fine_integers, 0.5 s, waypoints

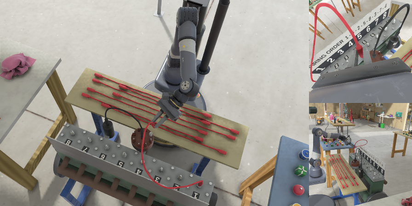R 569 55 269, 71 -41 -57, -50 -87 0, 17. Base. Camera 1100 217 1419, -47 -15 -87, -37 93 4
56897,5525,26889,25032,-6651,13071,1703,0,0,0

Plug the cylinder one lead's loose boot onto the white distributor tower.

54399,4123,16274,23986,-6367,14395,38,-9,12,1
